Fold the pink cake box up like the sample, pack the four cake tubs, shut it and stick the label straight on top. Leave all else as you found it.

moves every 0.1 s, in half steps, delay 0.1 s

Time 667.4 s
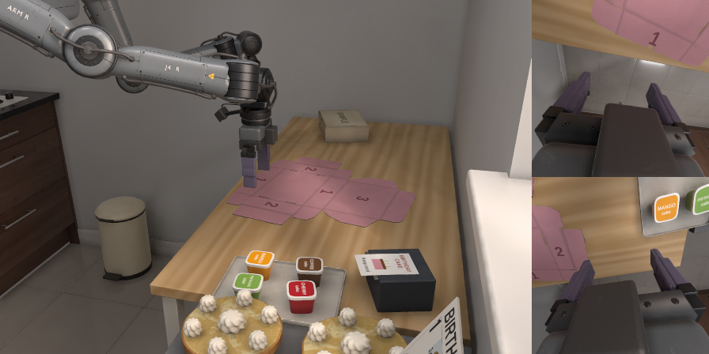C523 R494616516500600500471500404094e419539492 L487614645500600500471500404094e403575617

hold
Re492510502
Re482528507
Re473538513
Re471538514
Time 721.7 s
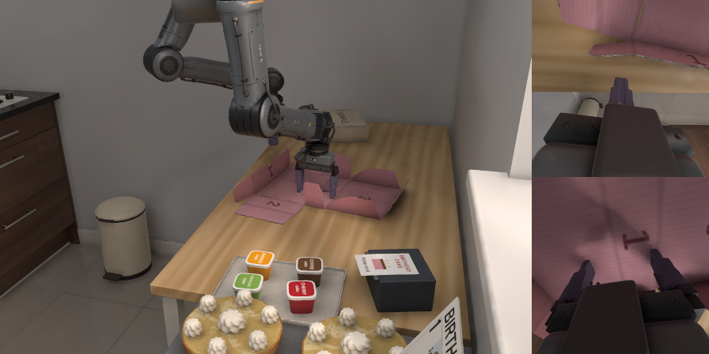C523 R536662589500600500589500454094e494577514 L505643650500600500454500411000e427566612

hold
hold
hold
L503542502499502502500e503508523
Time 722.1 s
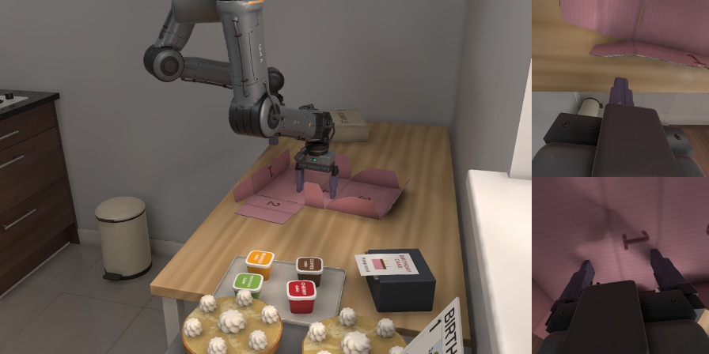C523 R536662589500600500589500454094e494577514 L505643650500600500454500411000e427566612

L507582504e509514544
L509580508
L513558510
L531532515
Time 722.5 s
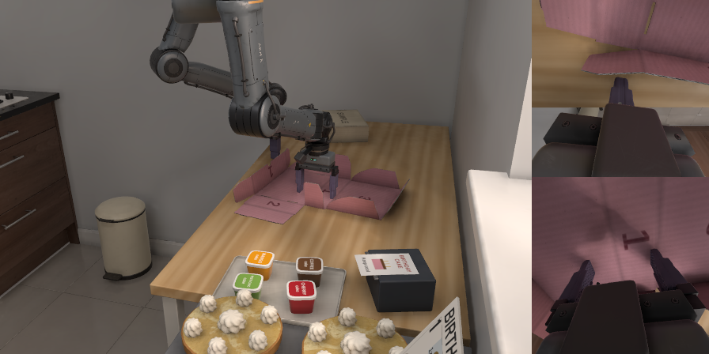C523 R536662589500600500589500454094e494577514 L507658651500600500453499412000e430568619

L547512518
L558502512
L559498501
L554496489
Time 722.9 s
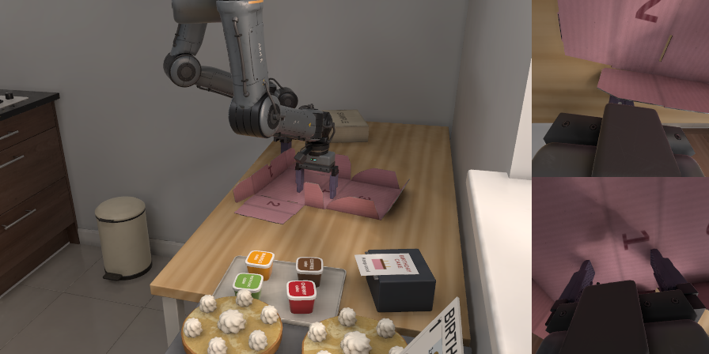C523 R536662589500600500589500454094e494577514 L518661654500600500453500412000e438573624

L549494479
L540494465
L535492455
L521492443
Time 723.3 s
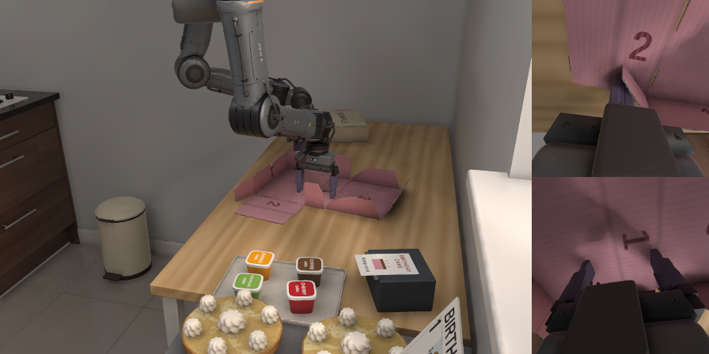C523 R536662589500600500589500454094e494577514 L528660648500600500453500412000e445575627

L508494438
L493498443
L484502452
L474506460
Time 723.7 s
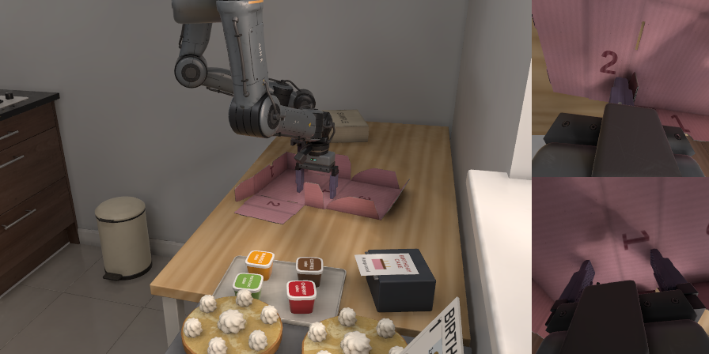C523 R536662589500600500589500454094e494577514 L529659635500600500453500412000e444575629

L464508470
L456508480
L454508488
L471504495
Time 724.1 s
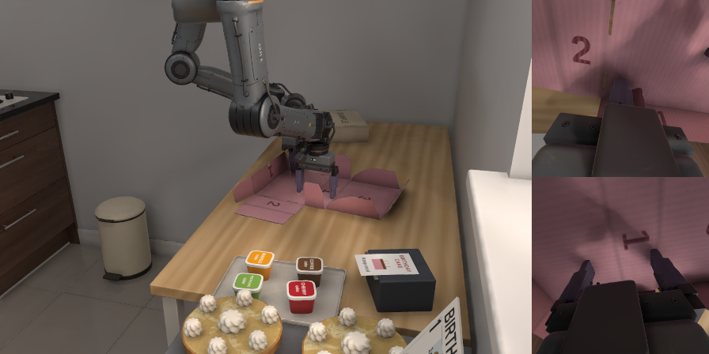C523 R536662589500600500589500454094e494577514 L521660629500600500453500411000e438573630

L494502499
L522502506
L545500514
L548500525
